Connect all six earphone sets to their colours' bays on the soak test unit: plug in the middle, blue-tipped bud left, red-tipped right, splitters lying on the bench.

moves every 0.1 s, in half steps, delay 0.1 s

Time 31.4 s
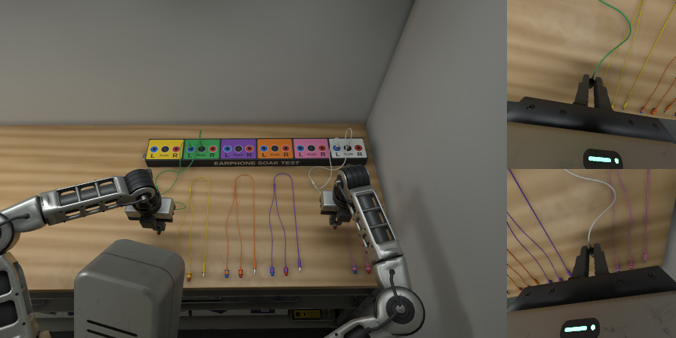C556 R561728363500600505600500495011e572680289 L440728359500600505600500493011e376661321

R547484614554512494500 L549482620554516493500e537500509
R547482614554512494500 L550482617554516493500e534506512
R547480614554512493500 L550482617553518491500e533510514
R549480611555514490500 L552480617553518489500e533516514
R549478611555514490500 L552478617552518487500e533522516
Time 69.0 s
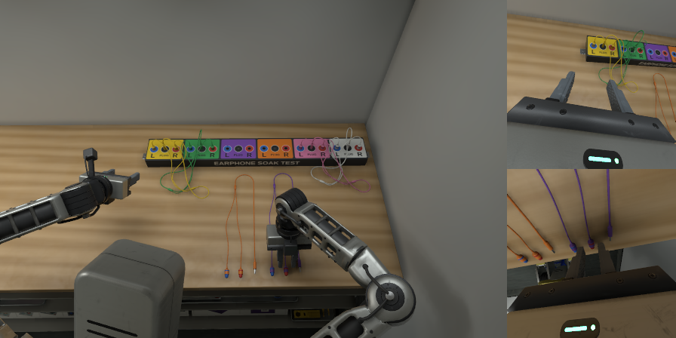C556 R525738333501594466600500503022e567676294 L415706386512566574599500484060e349663304

R500526500492504500500
R500520500
R500510500
R500504500
hold
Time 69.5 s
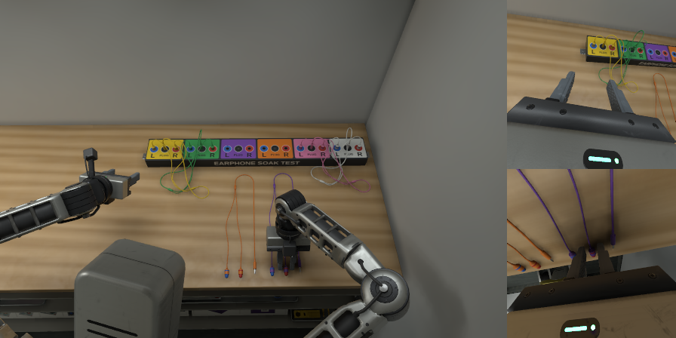C556 R525743333500592461600500501022e566678297 L415706386512566574599500484060e349663304

hold
R500500500500500500478
hold
hold
hold
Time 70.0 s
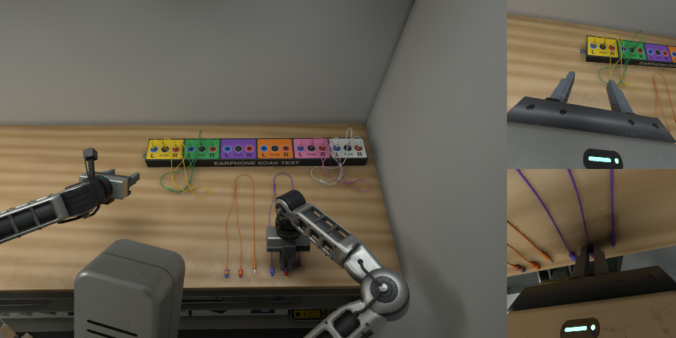C556 R525743333500592461600500501011e566678297 L415706386512566574599500484060e349663304

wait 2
R501490504502500500500
R499478513506500500500
R497460538518500499500e493478496
R493446564529500501500e489470497
R478446586540504502500
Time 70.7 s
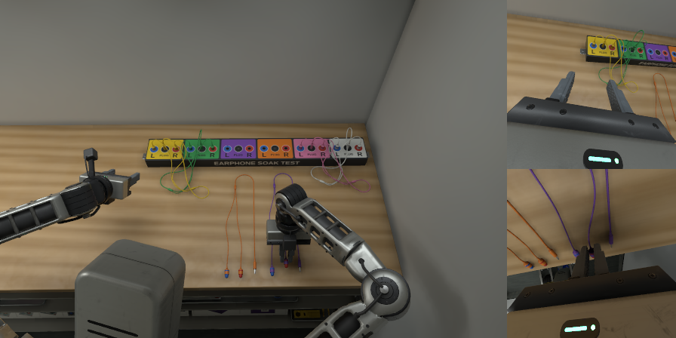C556 R525737339500595470600500501011e566675296 L415707386512566574599500484060e349663304

R466456602549508504500
R451468609552510503500
R442478612552512503500
R440484612552514503500e464482528
R442484614554514503500e462482528
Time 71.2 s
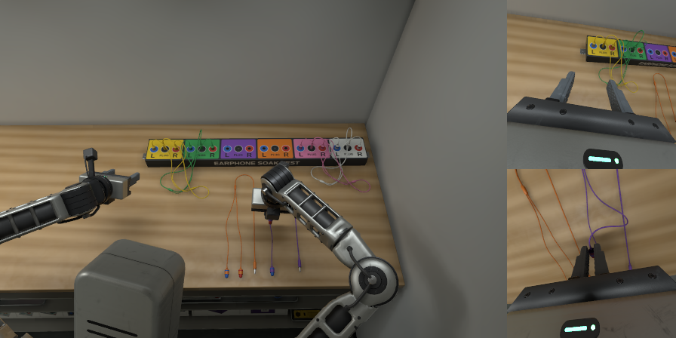C556 R513727367498599515600503493011e560670301 L415707386512566574599500484060e349663304

R449480614556508502500e464490528
R456480612554502501500e466496527
R470480611553494499500e473504525
R479480611555488498500e479512524
R482482610553486499500
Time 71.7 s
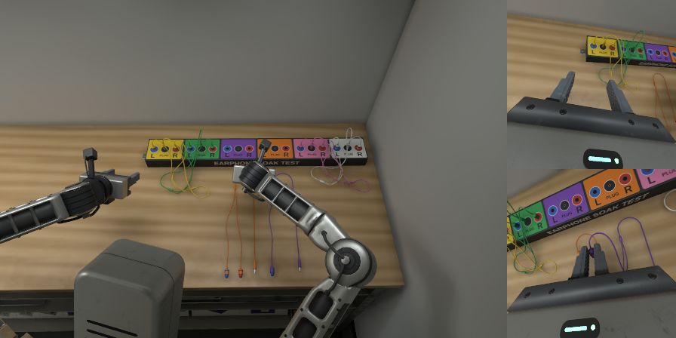C556 R502721398498579561600507494011e550667309 L415706386512566574599500484060e349663304

R486488607551486499500
R492504599548488496500
R496522590542490494500
R497536569533494494500
R500540548523496494500
